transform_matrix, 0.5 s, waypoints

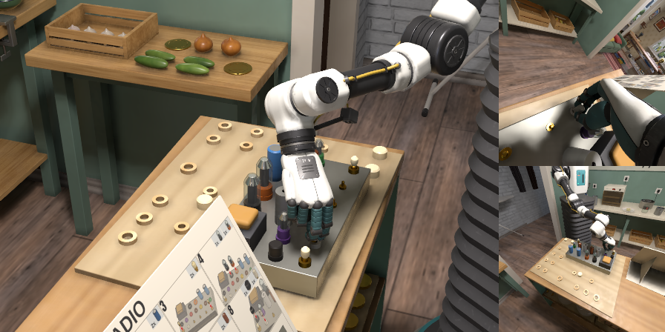R 602 -68 94, 2 1 -100, 34 94 2, 4, tips 15 36 124, 24 57 126, 5 52 123, -10 43 56, -22 42 51. Base. Camera 1287 719 882, -48 -69 -53, -82 57 0
matrix: -0.940 0.340 0.023 0.602 0.340 0.940 0.011 -0.068 -0.018 0.018 -1.000 0.094; gripper: 0.004; thumb: 0.015 0.036 0.124; index: 0.024 0.057 0.126; middle: 0.005 0.052 0.123; ring: -0.010 0.043 0.056; little: -0.022 0.042 0.051
base: 0.000 0.000 0.000

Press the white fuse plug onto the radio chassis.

matrix: -0.941 0.339 0.011 0.599 0.340 0.941 0.009 -0.068 -0.007 0.012 -1.000 0.077; gripper: 0.000; thumb: 0.018 0.060 0.113; index: 0.021 0.042 0.120; middle: 0.005 0.045 0.119; little: -0.021 0.042 0.051
